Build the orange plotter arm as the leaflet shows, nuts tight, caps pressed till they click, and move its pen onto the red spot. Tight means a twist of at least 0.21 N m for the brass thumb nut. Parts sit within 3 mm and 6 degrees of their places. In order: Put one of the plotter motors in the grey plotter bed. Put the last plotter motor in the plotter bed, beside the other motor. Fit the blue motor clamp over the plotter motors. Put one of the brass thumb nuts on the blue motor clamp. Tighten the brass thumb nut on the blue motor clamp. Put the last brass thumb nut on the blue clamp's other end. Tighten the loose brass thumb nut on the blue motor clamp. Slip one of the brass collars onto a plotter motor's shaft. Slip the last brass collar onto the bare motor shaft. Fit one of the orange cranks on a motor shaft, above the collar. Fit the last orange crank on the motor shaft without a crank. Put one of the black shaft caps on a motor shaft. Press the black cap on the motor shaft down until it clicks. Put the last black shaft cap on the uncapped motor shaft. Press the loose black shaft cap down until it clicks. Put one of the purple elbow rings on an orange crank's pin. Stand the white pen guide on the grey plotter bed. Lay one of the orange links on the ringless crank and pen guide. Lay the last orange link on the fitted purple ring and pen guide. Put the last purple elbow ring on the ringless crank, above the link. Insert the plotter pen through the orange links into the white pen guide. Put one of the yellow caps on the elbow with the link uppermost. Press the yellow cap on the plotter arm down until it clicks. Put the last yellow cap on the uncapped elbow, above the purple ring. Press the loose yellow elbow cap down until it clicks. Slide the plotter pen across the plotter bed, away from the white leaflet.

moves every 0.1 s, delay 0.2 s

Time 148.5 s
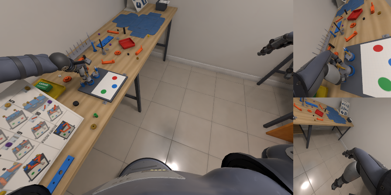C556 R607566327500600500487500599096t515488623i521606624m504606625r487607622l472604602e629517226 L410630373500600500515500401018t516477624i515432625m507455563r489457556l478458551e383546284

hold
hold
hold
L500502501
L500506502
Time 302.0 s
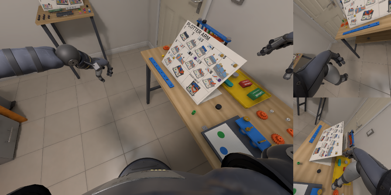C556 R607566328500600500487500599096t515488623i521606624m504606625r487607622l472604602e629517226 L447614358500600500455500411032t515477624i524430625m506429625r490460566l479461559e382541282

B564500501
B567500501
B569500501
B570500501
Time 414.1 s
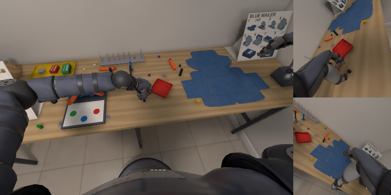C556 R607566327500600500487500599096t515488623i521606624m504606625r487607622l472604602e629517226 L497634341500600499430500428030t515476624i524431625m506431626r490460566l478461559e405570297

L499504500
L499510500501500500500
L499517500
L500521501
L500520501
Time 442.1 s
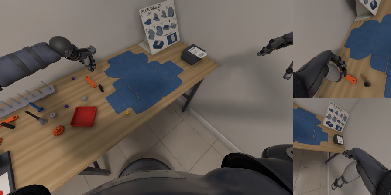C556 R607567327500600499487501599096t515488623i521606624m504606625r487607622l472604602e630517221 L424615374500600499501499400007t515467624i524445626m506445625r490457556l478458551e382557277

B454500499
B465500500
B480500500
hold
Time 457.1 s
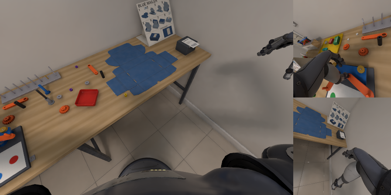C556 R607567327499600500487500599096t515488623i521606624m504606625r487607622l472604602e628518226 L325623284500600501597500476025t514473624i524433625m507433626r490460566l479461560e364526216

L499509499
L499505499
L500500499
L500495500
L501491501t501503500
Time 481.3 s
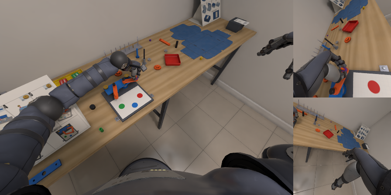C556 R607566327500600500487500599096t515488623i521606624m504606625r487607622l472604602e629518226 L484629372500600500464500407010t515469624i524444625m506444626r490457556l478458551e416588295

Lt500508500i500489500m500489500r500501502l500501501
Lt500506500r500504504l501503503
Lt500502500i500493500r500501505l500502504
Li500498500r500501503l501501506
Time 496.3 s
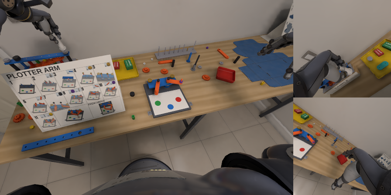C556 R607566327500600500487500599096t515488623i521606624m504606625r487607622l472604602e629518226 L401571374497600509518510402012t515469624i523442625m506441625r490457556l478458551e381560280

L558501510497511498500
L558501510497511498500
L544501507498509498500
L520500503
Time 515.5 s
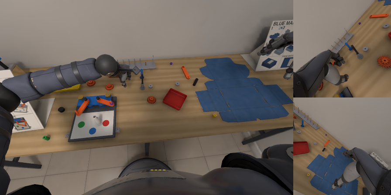C556 R607566327500600500487500599096t515488623i521606624m504606625r487607622l472604602e629518226 L471620357500600499484499401038t515479624i524427626m506426626r490460566l479461559e396568292

L462515545501492500500
L463515544501492500500
L469515538501493500500
L476513529501495500500
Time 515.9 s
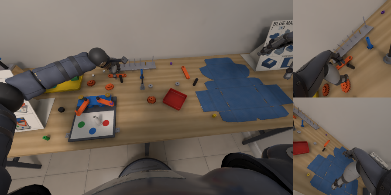C556 R607566327500600500487500599096t515488623i521606624m504606625r487607622l472604602e629518226 L453627377500600499496499400038t515479624i524427626m506426626r490460566l479461559e398569293

L486510517501497500500
L495506508
L499503502
hold
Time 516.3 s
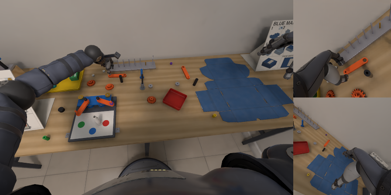C556 R607566327500600500487500599096t515488623i521606624m504606625r487607622l472604602e629518225 L442632390500600499504499400038t515479624i524427626m506426626r490460566l479461559e404571296

hold
hold
hold
L502503501
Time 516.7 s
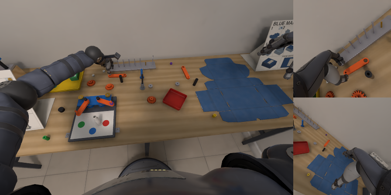C556 R607566327500600500487500599096t515488623i521606624m504606625r487607622l472604602e629518226 L442633391500600500505500400038t515479624i524427626m506426626r490460566l479461559e404571297

L503508502
L504515502
L505520501
L503521500
L501518500
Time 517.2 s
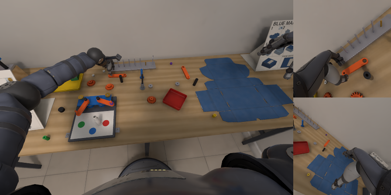C556 R607566327500600500487500599096t515488623i521606624m504606625r487607622l472604602e629518226 L443637392500600500505500400038t515479624i524427626m506426626r490460566l479461559e406573297

L500512500
L499506500
L499505500499500500500
hold
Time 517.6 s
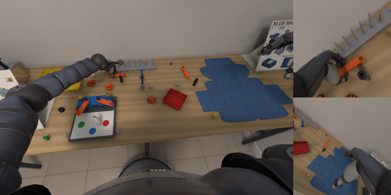C556 R607566327500600500487500599096t515488623i521606624m504606625r487607622l472604602e629518226 L444644392500600501505501400037t515479624i524427626m506429625r490460566l479461559e409576298

L499504500m500497501
Lm500496501
Lt500495500i500505500m500502501
L499502500m500503501
L499500500t500495500i500506500m500504501
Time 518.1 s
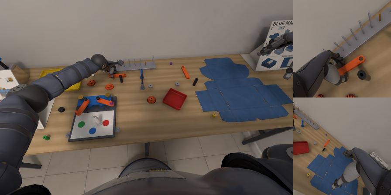C556 R607566327500600500487500599096t515488623i521606624m504606625r487607622l472604602e629518226 L444644392500600501505501400036t515479624i524427626m506429625r490460566l479461559e409576298

Lt500495500i500506500m500505500
Lt500496500i500506500m500506500
Lt500495500i500506500m500506500
Lt500500499i500501500m500506500
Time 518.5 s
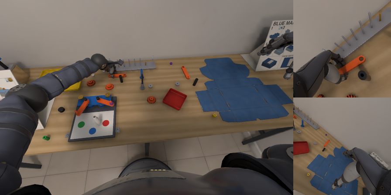C556 R607566327500600500487500599096t515488623i521606624m504606625r487607622l472604602e629518226 L444644392500600500505500400025t515474624i524434626m506433626r490460566l479461559e409576297

Lt501495499i499503499m500502499
Lt501488497i499505498m500503498r500500498l500499498
Lt502483496i499507498m500504497r500500497l501500497
L500499499t501484496m500505497l501499497
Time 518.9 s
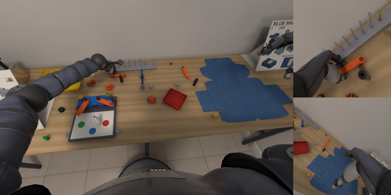C556 R607566327500600500487500599096t515488623i521606624m504606625r487607622l472604602e629518226 L444644392500600500505500400021t515474624i524437626m506438626r490460566l479461559e409576298

Li499508498m499507497r500500497l501499497
L500498500r500500497
L500497500l500500498
L500492500r500500497l500500498
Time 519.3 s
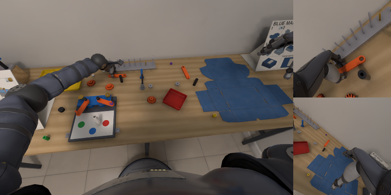C556 R607566327500600500487500599096t515488623i521606624m504606625r487607622l472604602e629518226 L444644392500600500505500400019t515471624i524437626m506436625r490460562l479460556e409576297

L499484500
L499468499r500499497l500499498
L499454497500501500500
L497448490
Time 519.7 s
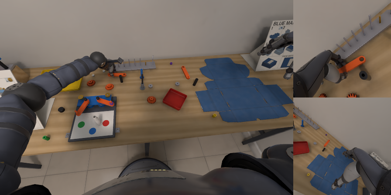C556 R607566327500600500487500599096t515488623i521606624m504606625r487607622l472604602e629518226 L444641392500600500505500400019t515471624i524437626m506437625r491460559l479460553e408574297

L494450481499502500500r499499499l500499499
L490459470499504500500e467486480
L486471459500505500500e462491473
L483484451500506500500r500499499
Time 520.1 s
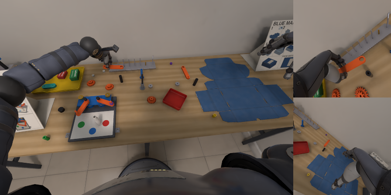C556 R607566327500600500487500599096t515488623i521606624m504606625r487607622l472604602e629518226 L443622388500600500503500400019t515471624i524437626m506437625r491459557l479459552e399564295

L481493446499507500500
L481499443499507500500
L481501443499507500500
L482501443498507499500
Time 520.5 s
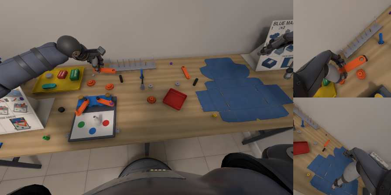C556 R607566327500600500487500599096t515488623i521606624m504606625r487607622l472604602e629518226 L435610367499600501494501400019t515471624i524437626m506437625r490458556l478458551e381561280

L482501443498507499500
L481501443499507500500
L482502444499507500500
L484504452499506499500
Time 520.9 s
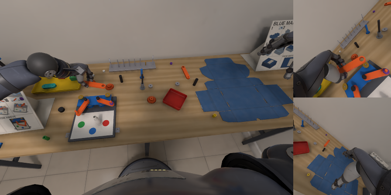C556 R607566327500600500487500599096t515488623i521606624m504606625r487607622l472604602e629518226 L427610341500600500484500401019t515471624i524437626m506437625r490458556l478458551e367559258

L488505463499505499500
L493506479499503500500
L497505492
L499503498
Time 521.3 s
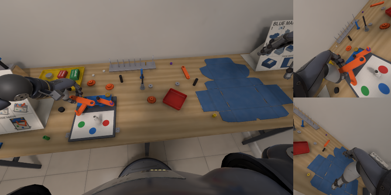C556 R607566327500600500487500599096t515488623i521606624m504606625r487607622l472604602e629518226 L420611321500600500475500403019t515471624i524437626m506437625r490458556l478458551e361555237

hold
hold
hold
L500500500
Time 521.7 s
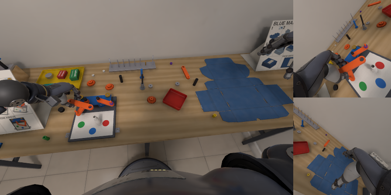C556 R607566327500600500487500599096t515488623i521606624m504606625r487607622l472604602e629518225 L419612318500600500474500403019t515471624i524437626m506437625r490458556l478458551e361555234

hold
hold
L501502495500501498500
L502504490500501496500
L503507486499500495500
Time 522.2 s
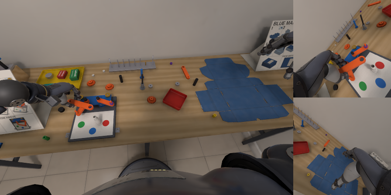C556 R607566327500600500487500599096t515488623i521606624m504606625r487607622l472604602e629518226 L420613318500600500474500403019t515471624i524437626m506437625r490458556l478458551e361555234

L503510485499500494500
L502513490
L501514496499500498500
L501511500
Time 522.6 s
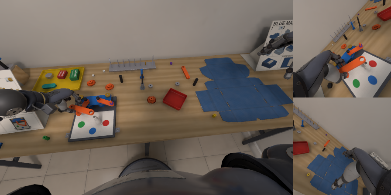C556 R607566327500600500487500599096t515488623i521606624m504606625r487607622l472604602e629518226 L421616313507600499474501404019t515471624i524437626m506437625r490458556l478458551e361554228

L500508500
L499505500
L499503501
hold
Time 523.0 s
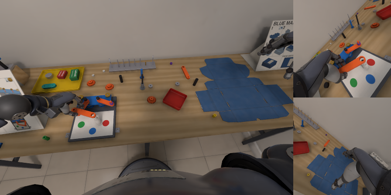C556 R607566327500600500487500599096t515488623i521606624m504606625r487607622l472604602e629518225 L421621312509600498474500404019t515471624i524437626m506437625r490458556l478458551e361555228

L500501499m500506498r500499500
hold
hold
L501500500
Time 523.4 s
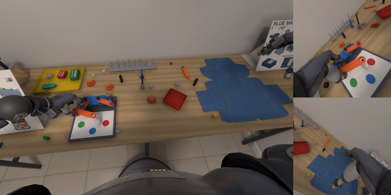C556 R607566327500600500487500599096t515488623i521606624m504606625r487607622l472604602e629518226 L421622312509600498474500404019t515471624i524437626m506437625r490457556l478458551e361555229

hold
L500501501
hold
L499501500
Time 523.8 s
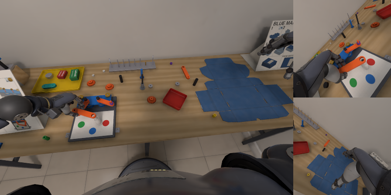C556 R607566327500600500487500599096t515488623i521606624m504606625r487607622l472604602e629518226 L421622312509600498474500404019t514471624i524437626m506436625r490457556l478458551e361555229

hold
L500502499
L500503499
hold
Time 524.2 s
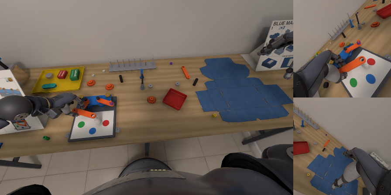C556 R607566327500600500487500599096t515488623i521606624m504606625r487607622l472604602e629518226 L421622312509600498474500404019t514471624i524437626m506437625r490457556l478458551e361555229

L500500500
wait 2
L501500500
hold
L501499500499500499500
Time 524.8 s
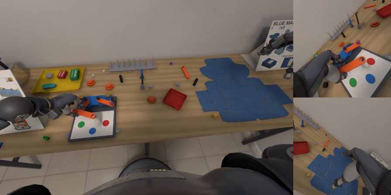C556 R607566327500600500487500599096t515488623i521606624m504606625r487607622l472604602e629518226 L421623312509600498474500404019t514471624i524437626m506436625r490457556l478458551e361555229

L501499500
L501500501
L501501501
L500501500500499500500
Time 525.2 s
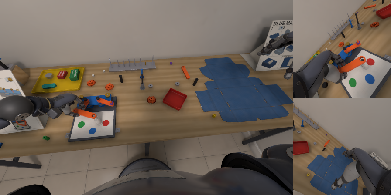C556 R607566327500600500487500599096t515488623i521606624m504606625r487607622l472604602e629518226 L422623312510599497474500404019t514471624i524437626m506437625r490457556l478458551e361555229

L499501499
L500501499t502485496i498509497m500506498
L501501499500501500500
hold
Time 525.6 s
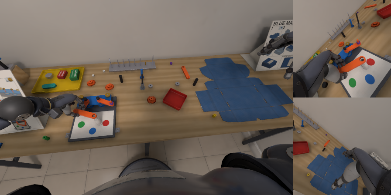C556 R607566327500600500487500599096t515488623i521606624m504606625r487607622l472604602e629518226 L421623312510599497474500403019t514471624i524437626m506437625r490457556l478458551e361555229

L501500500
L500500501500499500500
L499501501
hold
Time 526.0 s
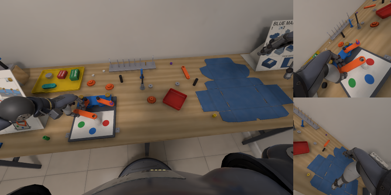C556 R607566327500600500487500599096t515488623i521606624m504606625r487607622l472604602e629518226 L422623312510599497474500403019t514471624i523437626m506437625r490457556l478458551e361555230

L499500500500501500500
L500500499
hold
L501501499500499500500
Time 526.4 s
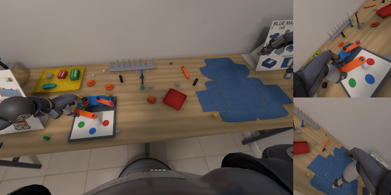C556 R607566327500600500487500599096t515488623i521606624m504606625r487607622l472604602e629518226 L421624312510600497474500404019t515471624i523437626m506437625r490457556l478458551e361556230

L501501500
L500502500
L499502500
hold
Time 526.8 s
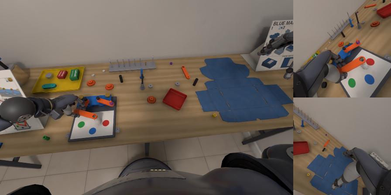C556 R607566327500600500487500599096t515488623i521606624m504606625r487607622l472604602e629518226 L422624312510600497474500403019t514471624i523437626m506437625r490457556l478458551e361556230

L500501500
hold
hold
L500502500500500501500
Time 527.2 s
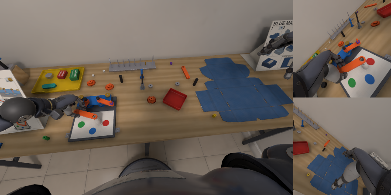C556 R607566327500600500487500599096t515488623i521606624m504606625r487607622l472604602e629518226 L422625312510600497474500403019t514471624i523437626m506437625r490457556l478458551e361556230

L500504500500500502500
L501506500501500502500
L501506499501500502500
L500505499
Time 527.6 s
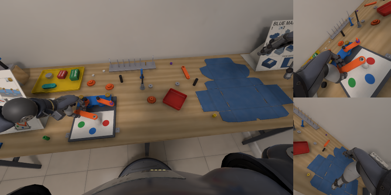C556 R607566327500600500487500599096t515488623i521606624m504606625r487607622l472604602e629518226 L422626312508600497474499403019t514471624i523438626m506437625r490457556l478458551e361556230

L500503500500500501500
hold
hold
Lt502488497i499506498m500505499
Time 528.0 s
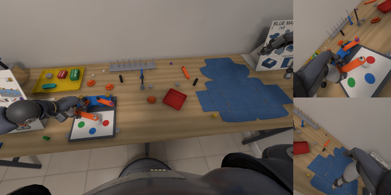C556 R607566327500600500487500599096t515488623i521606624m504606625r487607622l472604602e629518226 L422628312506600498474500403019t514471624i523438626m506437625r490457556l478458551e361557231

Lt501496499i500502499m500502499
Lt500501500i500499500m500499500
Lt500502500i500498500m500498500
Lt500503500i500497500m500497500
Lt500504500i500496500m500496500
Lt500505500i500494500m500494500r500502503l501502502
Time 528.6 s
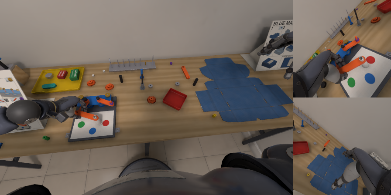C556 R607566327500600500487500599096t515488623i521606624m504606625r487607622l472604602e629518226 L422628312506600498474500403023t514473625i523436626m506435626r490457556l478458551e361557231

Lt500503500i500495500r500501503l501503503
Lr500502507l500501504
Lt501500500l500501503
Lr500500504
